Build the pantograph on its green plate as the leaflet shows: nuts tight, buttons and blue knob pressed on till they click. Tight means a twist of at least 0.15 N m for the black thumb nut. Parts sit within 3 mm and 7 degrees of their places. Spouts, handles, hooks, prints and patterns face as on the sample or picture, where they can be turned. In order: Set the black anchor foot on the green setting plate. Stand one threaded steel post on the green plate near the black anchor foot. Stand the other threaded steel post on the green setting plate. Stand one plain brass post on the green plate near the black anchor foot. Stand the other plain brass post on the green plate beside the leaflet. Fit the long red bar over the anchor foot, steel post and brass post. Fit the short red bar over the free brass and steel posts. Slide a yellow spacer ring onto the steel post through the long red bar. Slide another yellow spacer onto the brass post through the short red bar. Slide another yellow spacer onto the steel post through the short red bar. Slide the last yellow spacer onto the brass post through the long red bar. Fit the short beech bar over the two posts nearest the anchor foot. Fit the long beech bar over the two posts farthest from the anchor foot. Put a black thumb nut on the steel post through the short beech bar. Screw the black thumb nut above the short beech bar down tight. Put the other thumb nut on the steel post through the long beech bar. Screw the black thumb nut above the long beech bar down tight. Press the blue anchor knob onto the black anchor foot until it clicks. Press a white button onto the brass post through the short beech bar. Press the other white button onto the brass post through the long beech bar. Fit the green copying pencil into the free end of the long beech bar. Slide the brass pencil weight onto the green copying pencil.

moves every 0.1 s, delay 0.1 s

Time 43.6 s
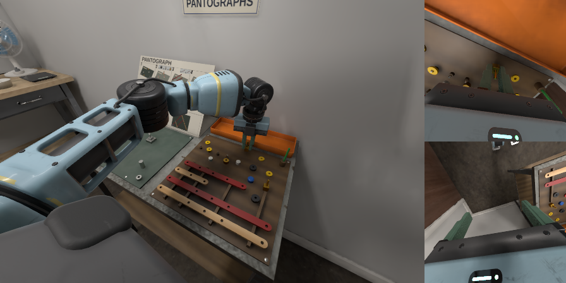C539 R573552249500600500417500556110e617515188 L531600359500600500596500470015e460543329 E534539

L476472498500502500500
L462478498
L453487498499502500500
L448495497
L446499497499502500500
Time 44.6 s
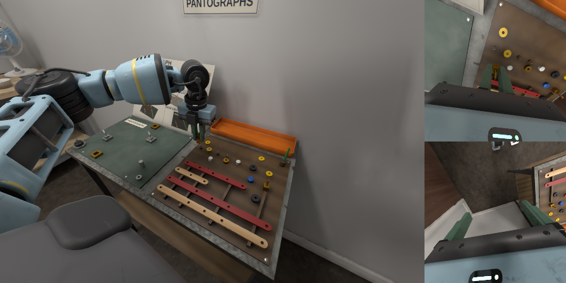C539 R573552249500600500417500556110e617515188 L483589357501600500593499464015e414538329 E534539

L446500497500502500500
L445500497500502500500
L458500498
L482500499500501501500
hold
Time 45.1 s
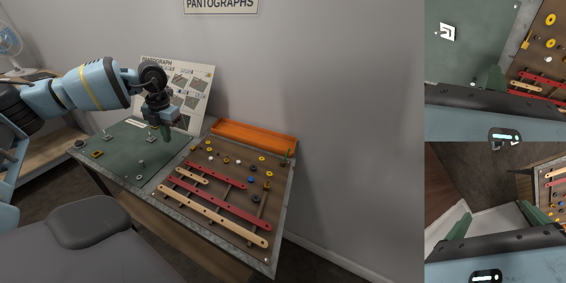C539 R573552249500600500417500556110e618515188 L458589356501600500592499461000e391541318 E534539

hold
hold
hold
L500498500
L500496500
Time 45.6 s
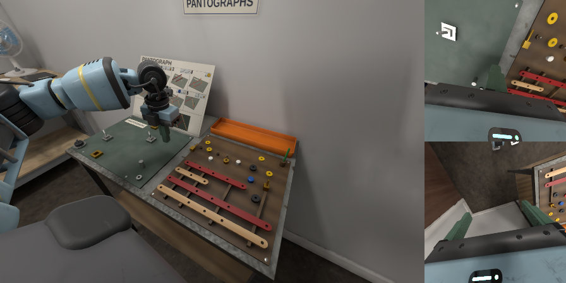C539 R573552249500600500417500556110e618515188 L458589356500600500592500460000e391541318 E534539

L501496500
L503498501500501500530
L510499503500502500500
L520502506500504500500
L532508510500506500500
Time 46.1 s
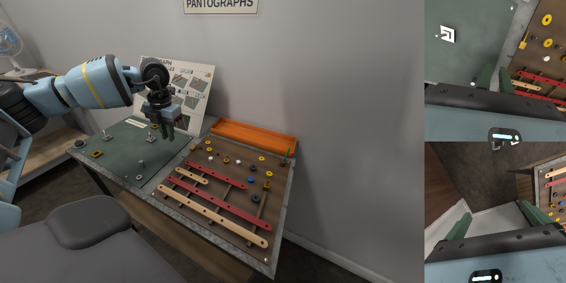C539 R573552249500600500417500556110e618515188 L461587357500600500591500458025e392541319 E534539

L539515512500506500500
L536520511500506500500
L528520509500505500500
L515513505
L506506502500501499500
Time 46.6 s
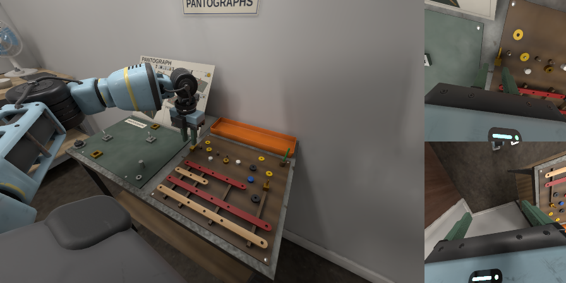C539 R573552249500600500417500556110e617515188 L478596362499600500586500449030e408542327 E534539

hold
L500501500
hold
hold
hold
L500499500501499500500
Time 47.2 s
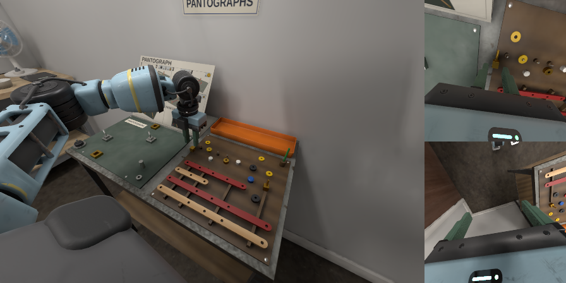C539 R573552249500600500417500556110e618515188 L479597362500600500586500449030e409542328 E534539

L500500500501498500500
L500501499500498500500
L500504499
L500509500
L500515500
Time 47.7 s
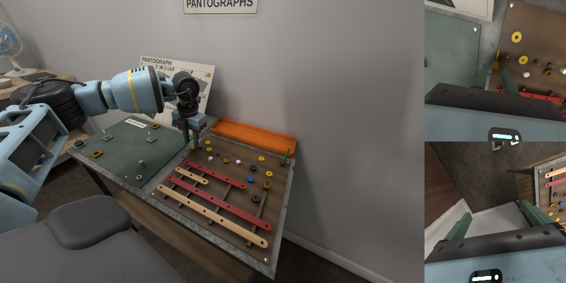C539 R573552249500600500417500556110e618515188 L479598362500600500587500451030e409543328 E534539

L500515500
L500512500e500500500
L500506500
L500502500
hold
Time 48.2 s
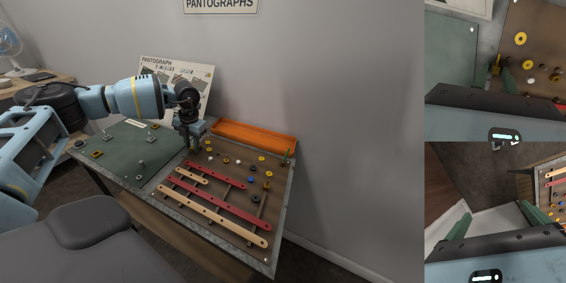C539 R573552249500600500417500556110e618515188 L479604362500600500587500451030e409544328 E534539

L500500500500500500470
hold
hold
hold
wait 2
L500497500
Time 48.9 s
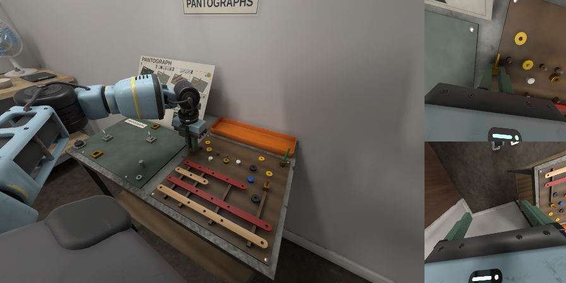C539 R573552249500600500417500556110e618515188 L479604362500600500587500451015e409544328 E534539

L500493500
L500484500
L500476500
L499471500
L497471500
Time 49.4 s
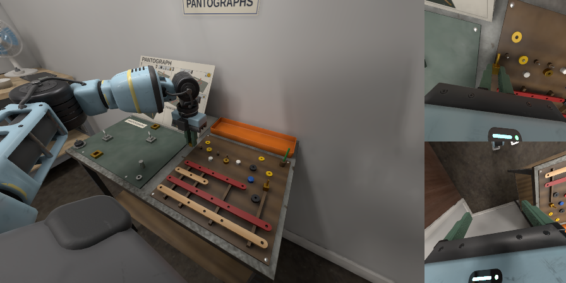C539 R573552249500600500417500556110e618515188 L479596362500600500587500451015e409542328 E534539

L489478499
L479487498
L468494497
L460498496500501500500
L457500495
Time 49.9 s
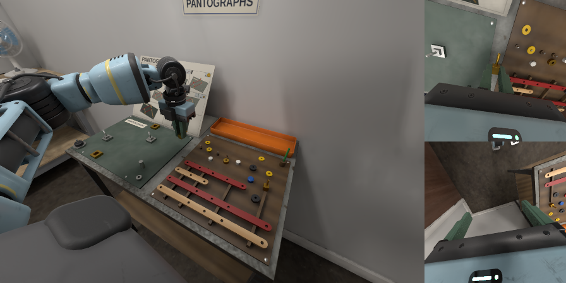C539 R573552249500600500417500556110e617515188 L468588361500600500587500451015e402540324 E534539

L459500496
L467501497
L478503498500501501500
L488509499
L496515499
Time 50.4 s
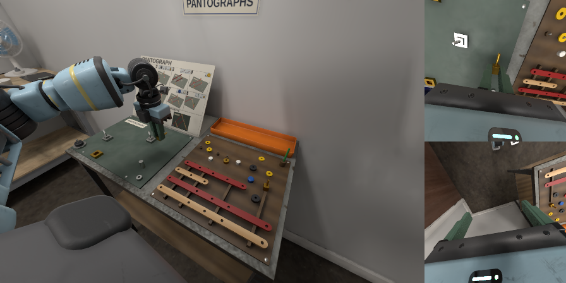C539 R573552249500600500417500556110e618515188 L450589359500600501586500449015e387543316 E534539

L500522500
L500526500
L500524500
L500519500
L500512500e499499500
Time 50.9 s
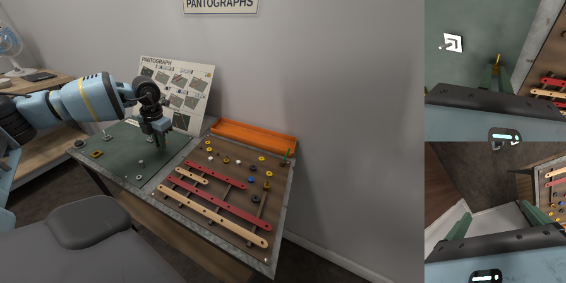C539 R573552249500600500417500556110e618515188 L450601359499600500586501449015e386545315 E534539

L500506500
hold
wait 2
L500501500
L500502500
L500503500
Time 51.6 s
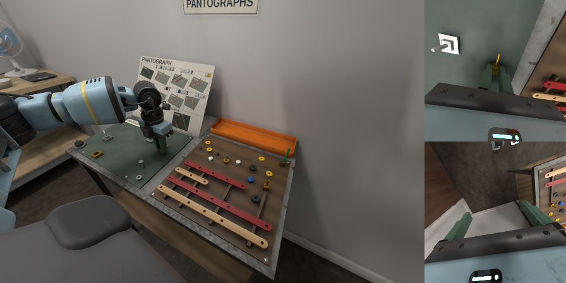C539 R573552249500600500417500556110e618515188 L450603359500600500586501449015e386545315 E534539

L500503500
L500502500
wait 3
L500500500
hold
L500500500500500500515
hold
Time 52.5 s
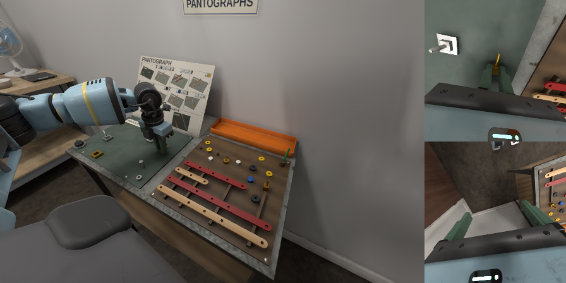C539 R573552249500600500417500556110e618515188 L450604359499600500586501449015e386546315 E534539

hold
hold
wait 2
L500496500
L500490500499500500500
L500480500497500501500
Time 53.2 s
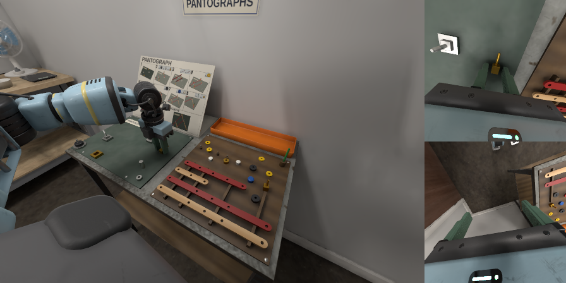C539 R573552249500600500417500556110e618515188 L450603359500600500586501449030e386546315 E534539

L500473500495500503500
L500475500490500506500
L500482501486500508500
L501491501484500509500
L501499501484500509500
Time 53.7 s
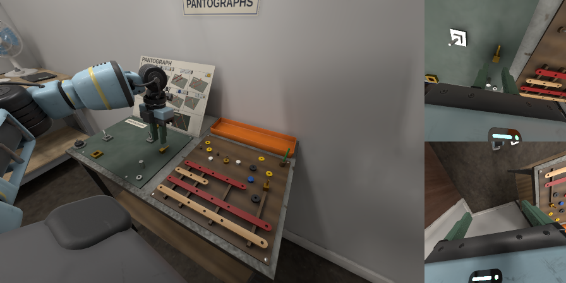C539 R573552249500600500417500556110e618515188 L450592359490598483586500449030e393543320 E534539

L501508501485500509500e529499515
L501513501486500509500e529500513
L500511500490500506500e519502508
L500507500495500503500e510501504
L499503500e504500502
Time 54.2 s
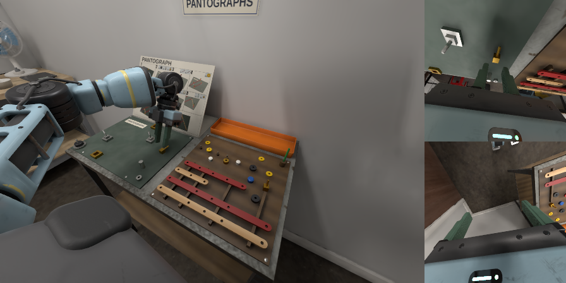C539 R573552249500600500417500556110e617515188 L450596359477589460586500450030e407542327 E534539

Le501498501
L500501500500500500500
hold
hold
hold
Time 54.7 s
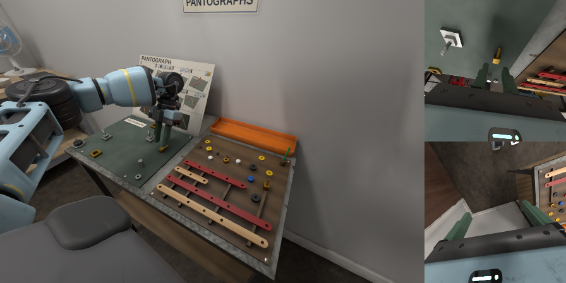C539 R573551249500600500417500556110e617515188 L450595359477588460586500450030e408541327 E534539

L500500499
hold
L499501499500501500500
L499504499
L500510499
L500515500
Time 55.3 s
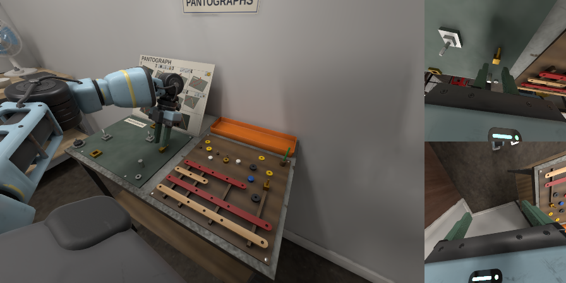C539 R573551249500600500417500556110e617515188 L450597359476588460586500449030e408541327 E534539

L500517500
L500515500
L500510500
L500505500
L500502500
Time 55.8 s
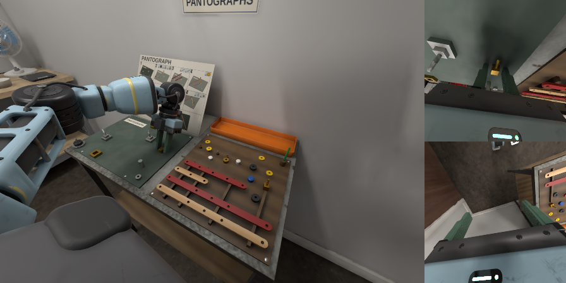C539 R573551249500600500417500556110e617515188 L450604359476588460586500449030e408544327 E534539

hold
hold
hold
L500500500
hold
L500499500500500500470
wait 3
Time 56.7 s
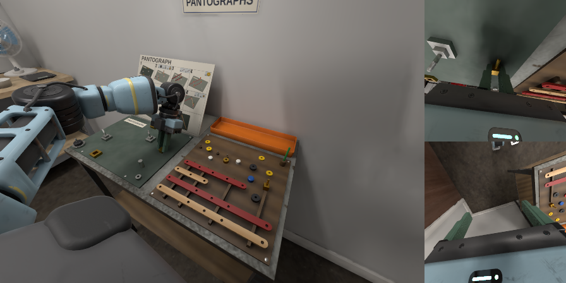C539 R573551249500600500417500556110e617515188 L450604359476588460586500449015e408544327 E534539

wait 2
L500497500
L500493500
L500484500
L500476500
L501470500e501483500
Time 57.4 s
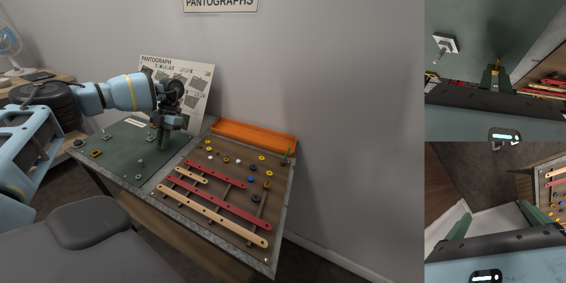C539 R573551249500600500417500556110e617515188 L450599359476589460586500449015e408543327 E534539

L500467500e503476498
L500466500
L500469500501499501500
L500475502505495504500
L499484502510490508500e498488497
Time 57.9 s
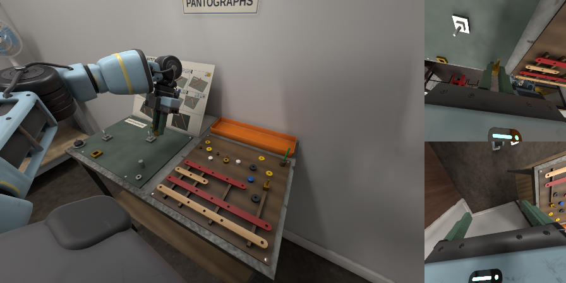C539 R573551249500600500417500556110e617515188 L450582359476589461587502450015e408535326 E534539

L498492503514487510500
L498498504518485510500
L498501505520485509500
L499500505521485508500
L498500505522485508500
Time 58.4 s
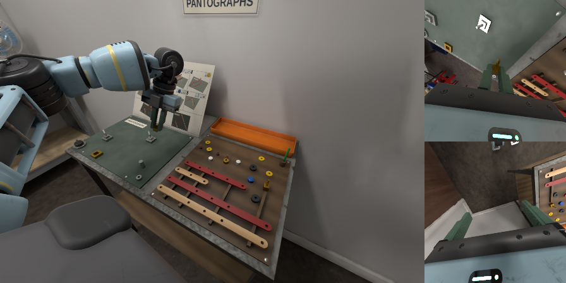C539 R573552249500600500417500556110e618515188 L449579361468593483594529479015e405531324 E534539

L498500505522485507500
L498500506523486506500
L498500506523487505500
L498499506524488504500
L498498506525489503500e495497497
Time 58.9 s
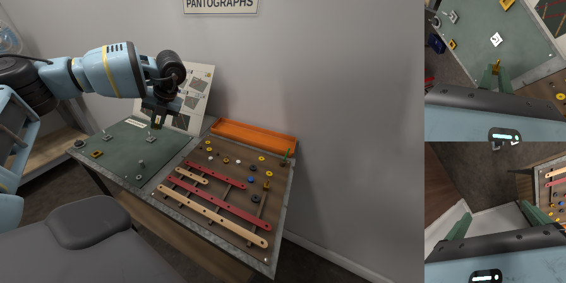C539 R573552249500600500417500556110e617515188 L448579364458590513590539520015e402530323 E534539

L498498506525491503500
L499498505526491502500
L499498505526492501500
L498497506527494501500
L498497506527495501500
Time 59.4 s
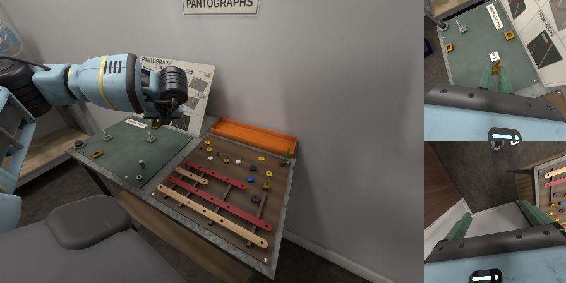C539 R573552249500600500417500556110e618515188 L447578368450574546583524550015e400530322 E534539

L498497505526496501500
L499497505523498501500e504502502
L500500503519499500500e504502502
L500507502512499500500
L500515501
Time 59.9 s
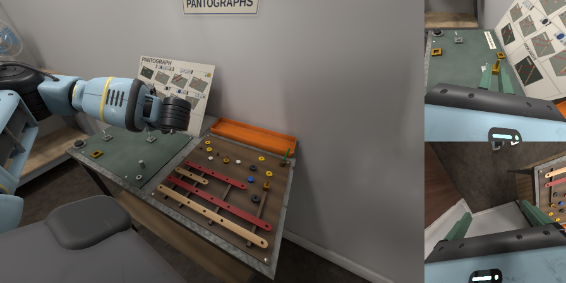C539 R573552249500600500417500556110e617515188 L447577370447549570580501560015e401532323 E534539

L500522500501500500500
L500526500
L499527500
L499527500e508508504
L500527500e508505504
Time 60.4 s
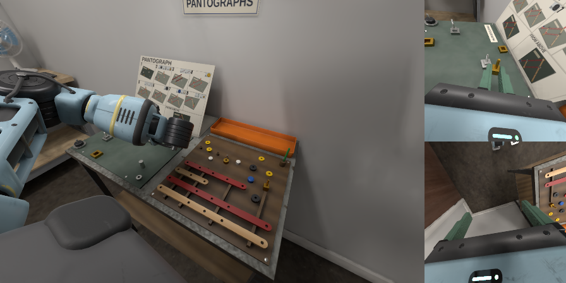C539 R573552249500600500417500556110e618515188 L446590370447547571580500560015e403537325 E534539

L500526499
L500521499
L500515500
L500508500
hold
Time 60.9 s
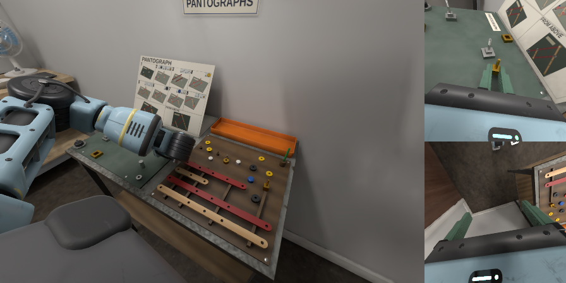C539 R573552249500600500417500556110e618515188 L447601370447547571580500560015e407541326 E534539

hold
L500500500
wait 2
L500501500
L500502500
L500503500
L500504500
L500503500
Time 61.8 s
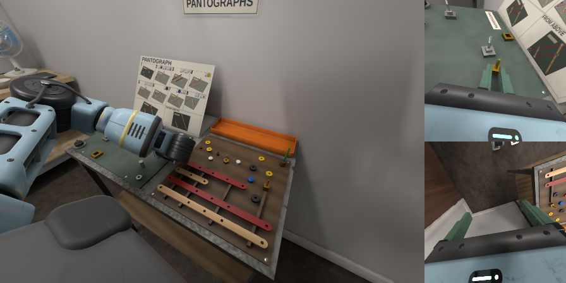C539 R573552249500600500417500556110e618515188 L446603370447547571580500560015e407541327 E534539

L500502500
hold
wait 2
L500500500
hold
L500500500500500500515
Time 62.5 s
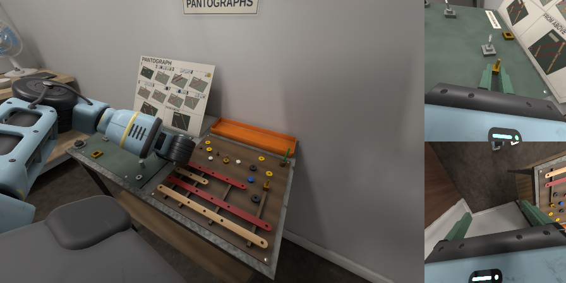C539 R573552249500600500417500556110e618515188 L446603370447547571580500560015e407542327 E534539

hold
hold
hold
L501500500
L501499499
L502498497
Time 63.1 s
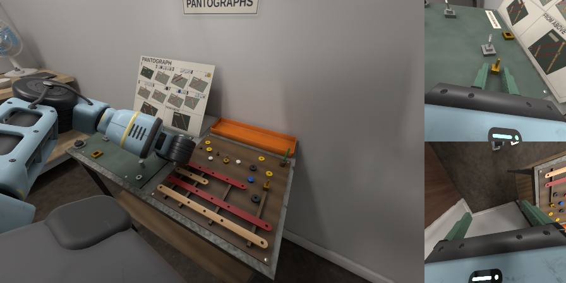C539 R573552249500600500417500556110e618515188 L447603370447547571580500560030e407542327 E534539

L506495492
L510491487
L511489485
L511490485
L508493489
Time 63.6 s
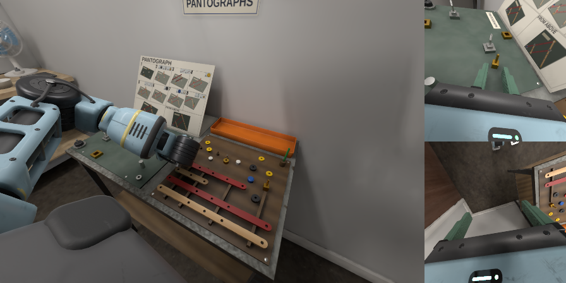C539 R573552249500600500417500556110e617515188 L451599364447547571580500560030e410541328 E534539

L505495494
L502496497
L501496499
Re500500500 L500488500e499492499
L500479500e496486497
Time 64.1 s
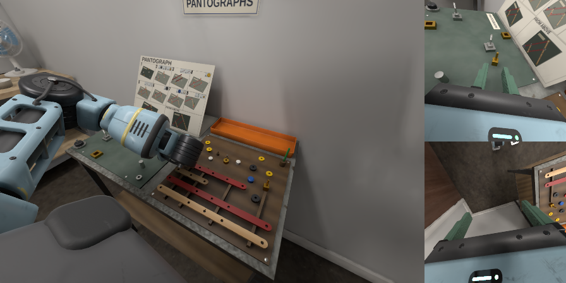C539 R573552249500600500417500556110e618515188 L453596361447547571580500560030e411540328 E534539

L500472500e496481496
L500469500499500499500e495478494
L500474501495500496500
L499484500490500493500
L499492502485500489500
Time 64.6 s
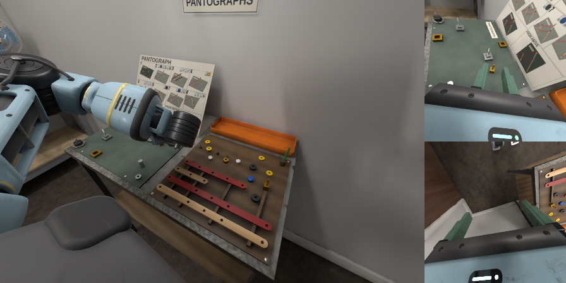C539 R573551249500600500417500556110e617515188 L453581361449553568580500560030e408530325 E534539

L499500502481499486500
L499504502480499484500
L498504503479500484500
L498504503479501484500e481503490
L499504502479500484500
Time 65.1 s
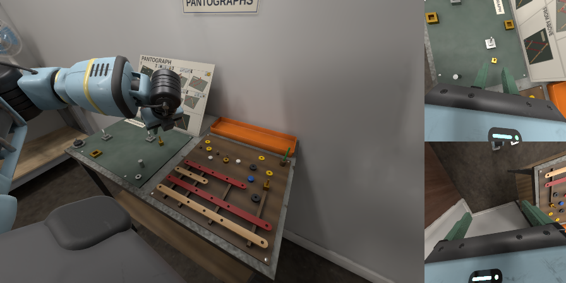C539 R573551249500600500417500556110e617515188 L452582363468585542580500560030e396532320 E534539

L499503502479500484500
L499503501479500484500
L500501500481500485500
L500500499484500488500
L501500500490500493500
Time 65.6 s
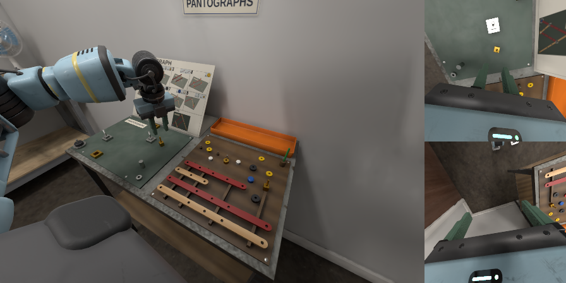C539 R573552249500600500417500556110e618515188 L451584363495600507580500560030e390535317 E534539

L501500500496500497500
L500500500499500499500
hold
hold
hold
L500498500
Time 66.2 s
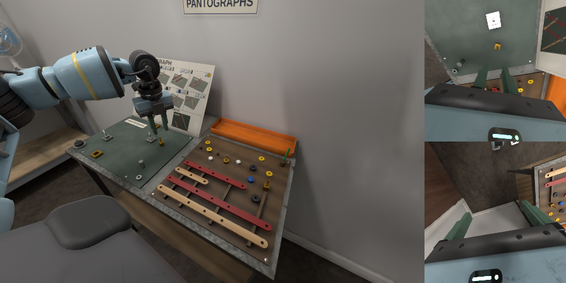C539 R573552249500600500417500556110e618515188 L452584363500600500580500560030e390536317 E534539

L500496500
L500496500
L499498501
L495499506
L491502512
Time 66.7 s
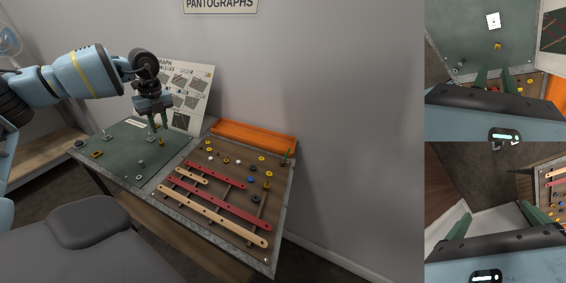C539 R573552249500600500417500556110e617515188 L451583364500600500580500560030e390535317 E534539

L490508514
L491515512
L494519507
L498518503
L500512501
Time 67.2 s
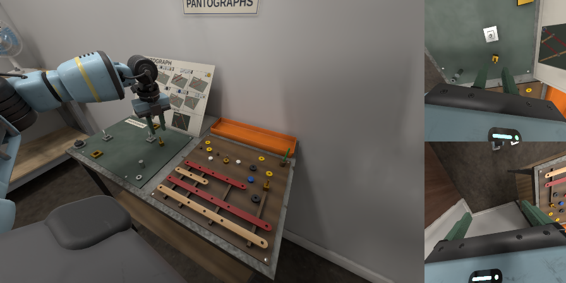C539 R573552249500600500417500556110e618515188 L447589369500600500580500560030e390537317 E534539

L500505500
hold
hold
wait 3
L499502500500499500500
L499505500
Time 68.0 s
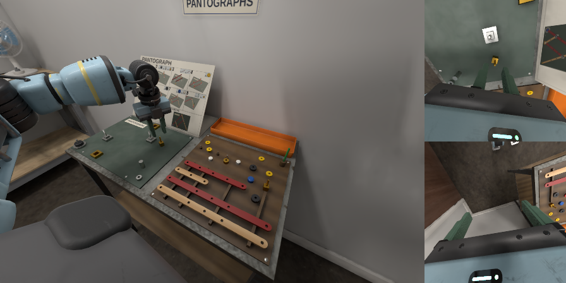C539 R573552249500600500417500556110e618515188 L447591369500600500580500560030e390538317 E534539

L499512500e500500500
L499517500500499500500
L500519500
L500520500
L500516500
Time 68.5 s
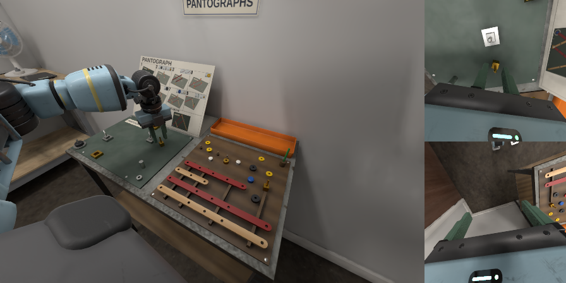C539 R573552249500600500417500556110e618516188 L447599370500600500579500561030e390539317 E534539

L500511500
L500506500
hold
hold
L500499500500500500470
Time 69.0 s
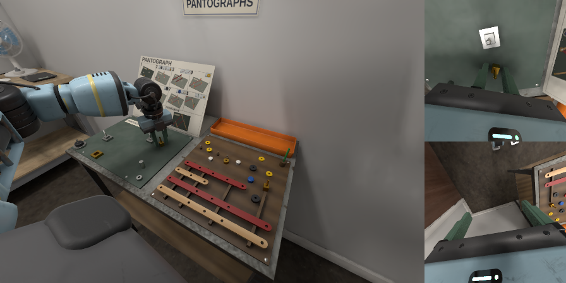C539 R573552249500600500417500556110e618516188 L447604370500600500579500561030e390541318 E534539

hold
L500500500
hold
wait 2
L500496500
L499491500
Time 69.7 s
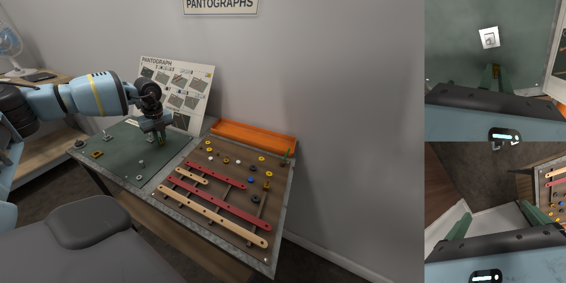C539 R573552249500600500417500556110e618516188 L447604370500600500579500561015e390541318 E534539

L496480499500499499500
L490471497500497500500
L477471493500494500500
L465478489499491500500
L455487486499490500500
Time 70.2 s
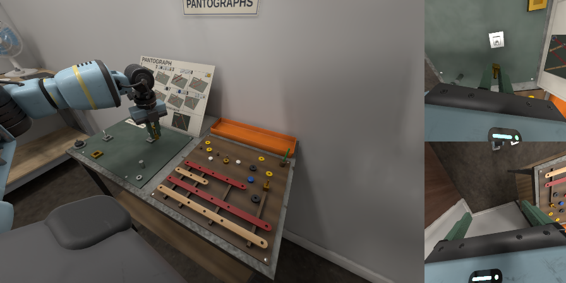C539 R573552249500600500417500556110e617516188 L441593368500600500576500565015e385540314 E534539

L451495485500490500500
L448500485500490500500
L448500485500490501500
L448500485499490501500
L450500485500490500500
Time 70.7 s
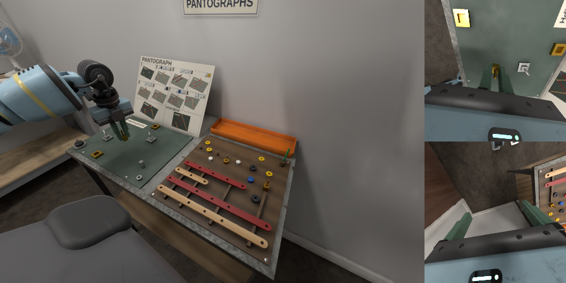C539 R573552249500600500417500556110e618516188 L415589360500600500562500578015e370548298 E534539

L458503487500491500500
L467507490500492501500
L478514494500494501500e492501485
L487519496500497500500
L492516498
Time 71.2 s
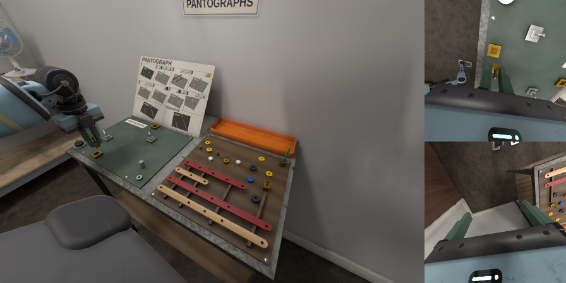C539 R573552249500600500417500556110e618515188 L394592354500600500549500587015e362553285 E534539

L495510499
hold
hold
L500500500
hold
hold
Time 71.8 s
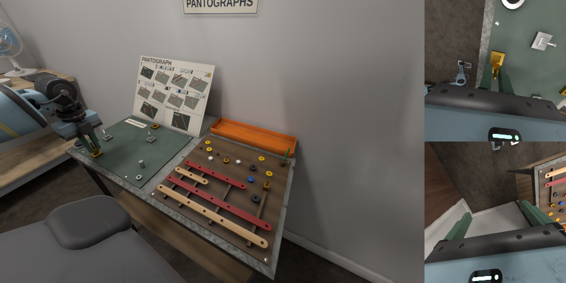C539 R573552249500600500417500556110e617515188 L391597353500600500548500588015e361553283 E534539

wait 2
L498501501
L496502502
L494505504
L493507505500499500500
L495506503
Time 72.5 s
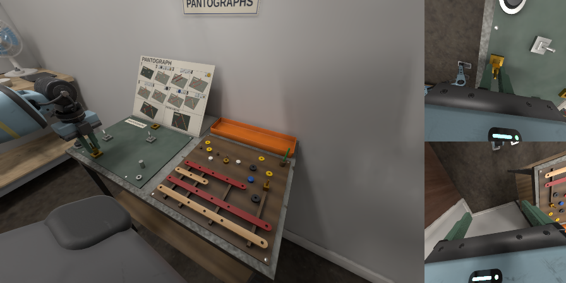C539 R573552249500600500417500556110e618515188 L389599354500600500548500588015e361553283 E534539

L498504501
L499504500
L500504500
L500505500
L500506500
